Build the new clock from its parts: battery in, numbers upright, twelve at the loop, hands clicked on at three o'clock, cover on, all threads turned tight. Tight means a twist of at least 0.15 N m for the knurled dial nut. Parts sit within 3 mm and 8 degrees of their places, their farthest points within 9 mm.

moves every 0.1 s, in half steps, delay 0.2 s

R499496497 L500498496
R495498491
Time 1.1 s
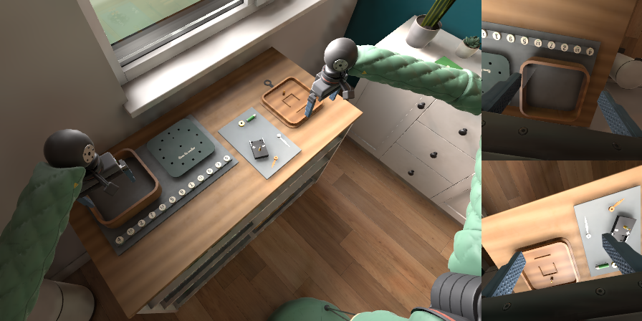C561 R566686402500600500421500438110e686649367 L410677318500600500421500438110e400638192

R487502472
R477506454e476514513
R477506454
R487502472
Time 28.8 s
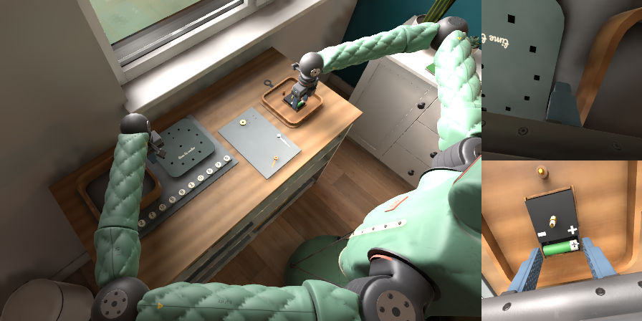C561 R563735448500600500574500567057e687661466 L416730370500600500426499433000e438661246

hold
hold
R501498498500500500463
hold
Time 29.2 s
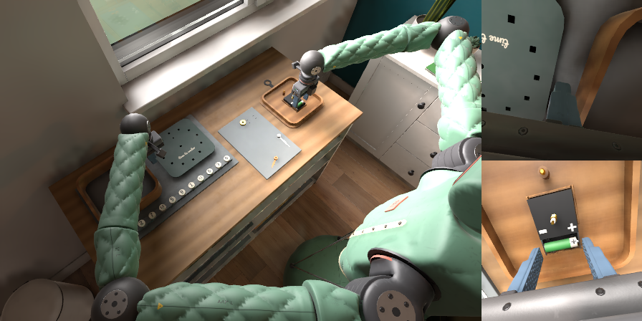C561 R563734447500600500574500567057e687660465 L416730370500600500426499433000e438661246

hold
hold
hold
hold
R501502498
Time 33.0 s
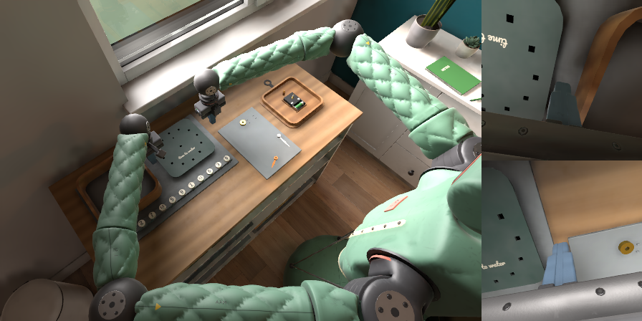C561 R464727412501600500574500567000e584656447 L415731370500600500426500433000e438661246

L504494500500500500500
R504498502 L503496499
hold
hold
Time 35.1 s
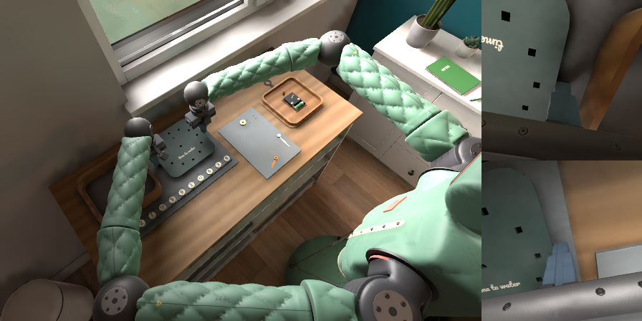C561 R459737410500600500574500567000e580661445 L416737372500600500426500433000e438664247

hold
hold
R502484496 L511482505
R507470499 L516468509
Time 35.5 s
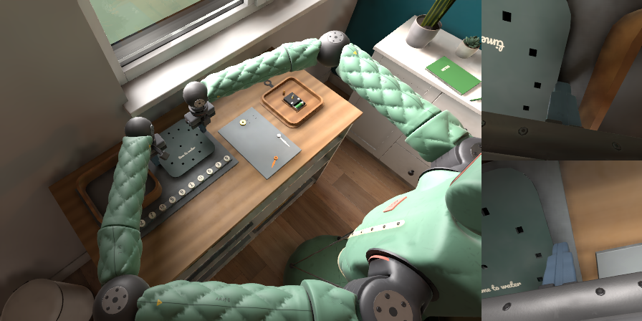C561 R459737410501600501574499567000e579661445 L416737372499600499426499433000e438664248

R528458511 L535456520
R551456523 L557456533e501488536
R571460537 L580460546e502488549
R582466542 L590466553e503494556
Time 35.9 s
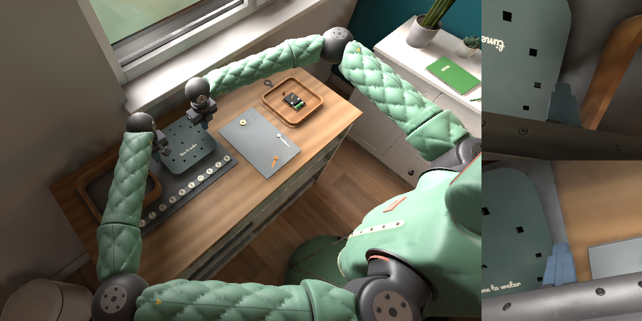C561 R464731413501600501574499567000e586657449 L422731375499600499426499433000e438661250

R589476545 L598476556e504500563
R588480547 L598478556e506496564
R588480547 L599480557
R591482546 L600482555
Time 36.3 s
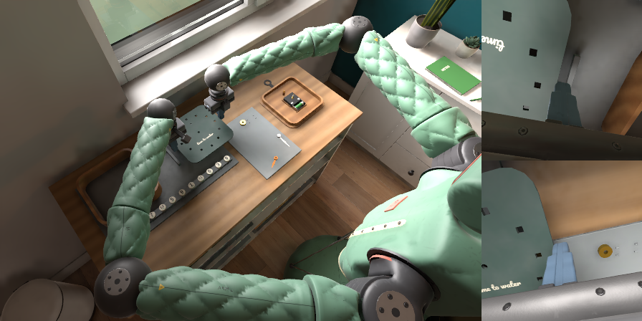C561 R482726423501600501574499567000e603654457 L439726384499600499426499433000e439658258

R589482545 L599484557
R591486546 L599486557
R591488546e586504524 L599488557
R591490546e587502520 L599490557
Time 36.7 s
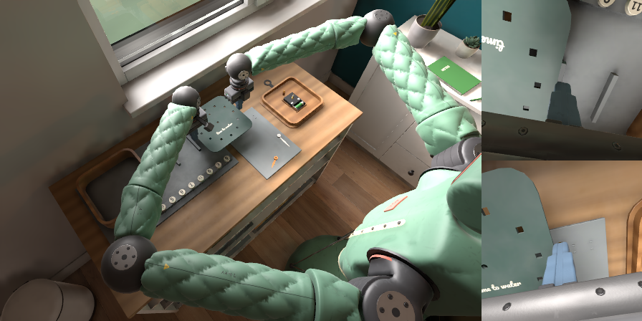C561 R501723433501600501574499567000e623653464 L458723395499600499426498433000e441657270

R591490546 L600490555
R590490548 L600492555e521506583
R590488548 L602490556e525500584
R589490545 L600490555
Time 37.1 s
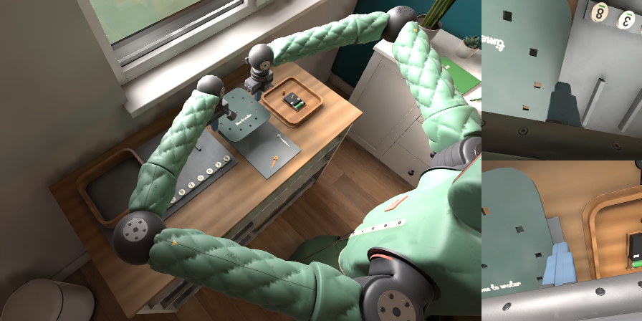C561 R520722444500600501574499567000e643653468 L477722405499600499426498433000e444655284

R592492544 L600494555
R589492545 L598492554
R589494545e585510497 L598494554
R587496545e582506494 L597496553
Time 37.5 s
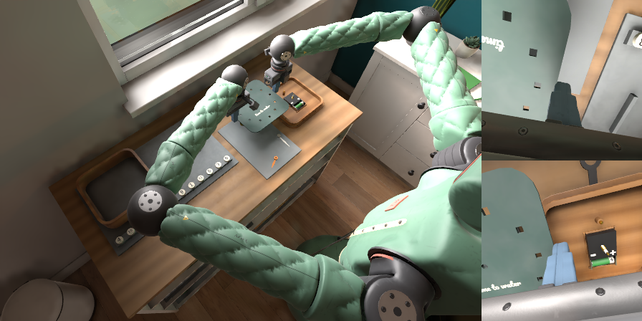C561 R539721454500600501574499567000e664654468 L496721416499600499426498433000e450654299

R588496543 L598498554
R588498543 L598500554
R589502545 L598504554e549512584
R587508545 L597508553e555512587
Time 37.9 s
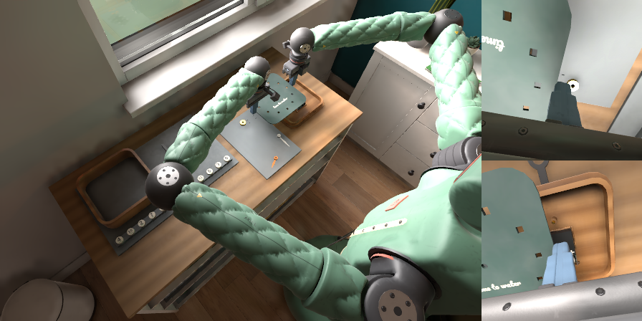C561 R557721464500600501574499567000e683656466 L515722426499600499426498433000e458655315

R575514537 L587514546
R562518528 L571518537
R538520518 L548520524
R517518506 L528518515
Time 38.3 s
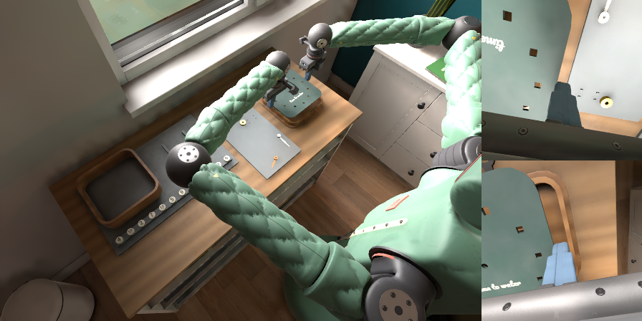C561 R574725474500600501574499567000e699659462 L531725435499600499426498433000e467656328

R503510497 L515512507
R499502493
hold
hold
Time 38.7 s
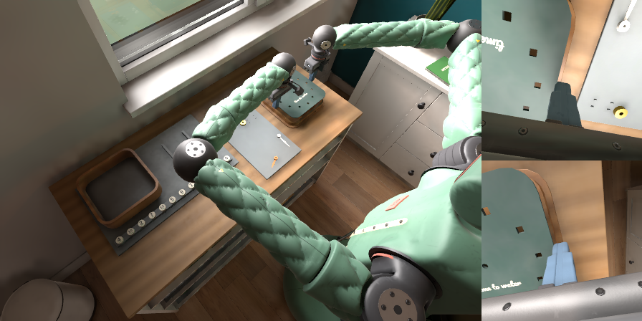C561 R577728475501600501574499567000e702661461 L534729437499600499426498433000e468658330

hold
hold
R493500490 L504496500
R492504490497498503500 L503498497500500500500
R492506490 L503504497
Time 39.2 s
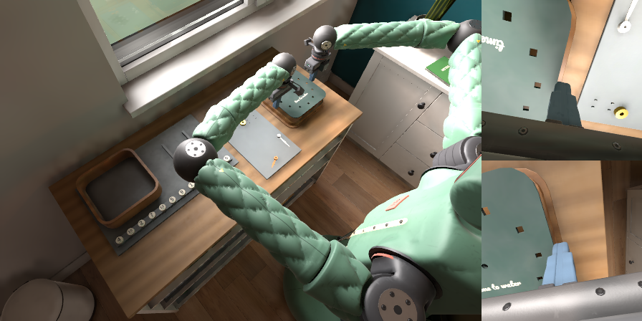C561 R577728475501600501574499567000e702661461 L534729437499600499426498433000e469658330

R493508490 L505508498
R495504491498500504500
hold
hold
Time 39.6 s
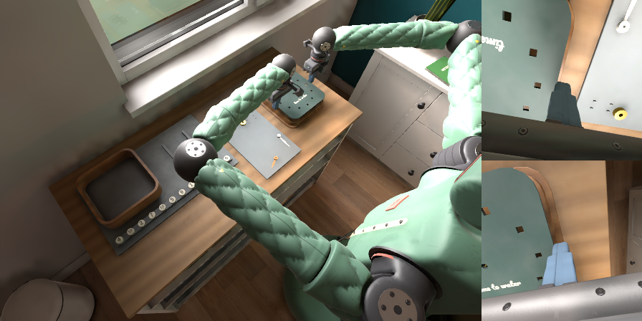C561 R577730475500600500574500567000e702662461 L534730436498600498426497433000e469659331

hold
R495502491 L505502503
R497508492e489498504 L505508503
R497512492 L506514501
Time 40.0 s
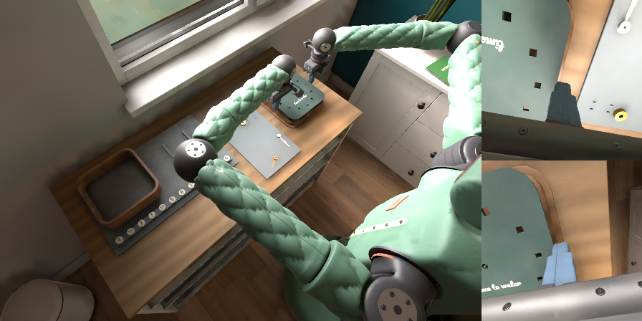C561 R577731475500600500574500567000e702662461 L534731436498600498426497433000e469659331

R494514493 L506516501
R495518491 L506518501
R496516494 L505514503
R496510494 L506508501
